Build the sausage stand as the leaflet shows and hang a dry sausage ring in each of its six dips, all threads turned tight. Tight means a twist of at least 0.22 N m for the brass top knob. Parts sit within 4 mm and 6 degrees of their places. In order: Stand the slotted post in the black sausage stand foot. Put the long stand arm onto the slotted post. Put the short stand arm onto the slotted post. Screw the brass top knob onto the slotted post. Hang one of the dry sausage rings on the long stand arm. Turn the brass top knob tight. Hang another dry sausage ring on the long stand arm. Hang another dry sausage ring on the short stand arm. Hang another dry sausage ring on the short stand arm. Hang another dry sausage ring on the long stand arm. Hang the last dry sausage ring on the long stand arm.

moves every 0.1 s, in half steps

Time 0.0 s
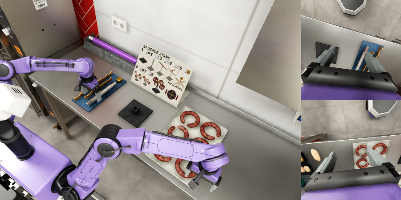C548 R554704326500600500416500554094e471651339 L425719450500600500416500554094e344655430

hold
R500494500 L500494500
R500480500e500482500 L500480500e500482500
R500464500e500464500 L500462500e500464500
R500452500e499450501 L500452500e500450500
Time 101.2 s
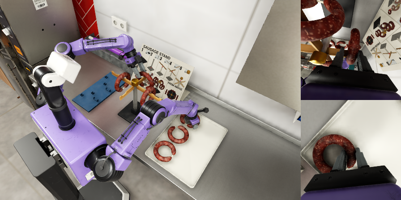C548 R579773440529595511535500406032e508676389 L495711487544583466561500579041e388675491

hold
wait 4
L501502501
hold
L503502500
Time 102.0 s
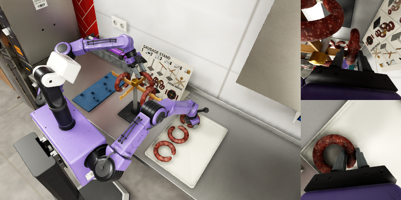C548 R579773440529595511535500406032e508676389 L495711488544583466561500579041e388675491

hold
hold
hold
R500476500 L484472512e490498501
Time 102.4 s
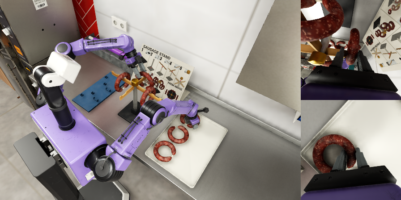C548 R579773440529595511535500406032e508676389 L495711487544583466561500579041e388675491

R497450500501498499500 L472442520497498503509e485490498
R490410501511488498500 L471410513487490507500
R480386499519476496500 L481402491478480512500
R472372496526470495500 L503402462471474516500
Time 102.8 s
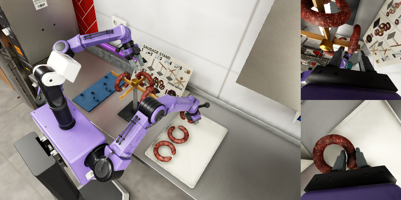C548 R577758440530593520544505410032e506665384 L491697489544582462555509583050e387671490

R463372493527466494500e504404381 L522410439468472519500
R458376493530466494500e515418360 L539420425467472517500
R455376493530464494500e522438345 L547428421467472517500
R452374493530464494500e524460341 L550436418467472517500
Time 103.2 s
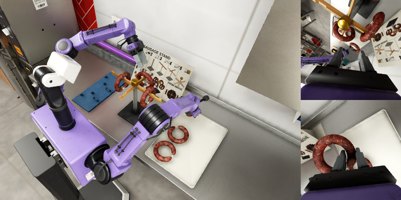C548 R570736438527587541562517423032e507650361 L498682476542578453537532587050e395664484

R448374491530464494500e527482341 L550440418467472517500
R445374488530464494500e530506341 L552446416467472517500
R445374485528466495500e532528347 L555448413468472516500
R447376481528466495500e535552355 L558454410468472516500
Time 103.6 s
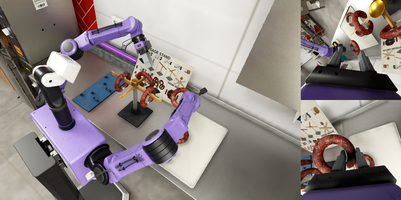C548 R560714436519577561577526442032e512649334 L507672461542573446517552583050e405660477

R448376477528466495500e537570367 L561460410468472516500
R447378473530464494500e540588381 L563468409467472517500
R450380464530464494500e539600398 L563476409465472516500
R462400448530464494500e534614408 L563494409465472516500
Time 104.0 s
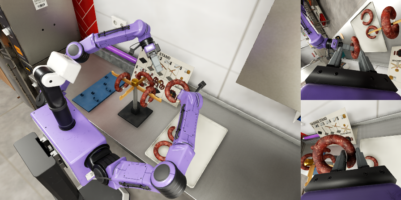C548 R551693431507565576589531465032e518662312 L518667445545566439497569572050e414658469

R478424433527468494500e527618420 L560508417470474514500
R491458446519478496500 L542512442480482511500
R500482470510490499500
hold
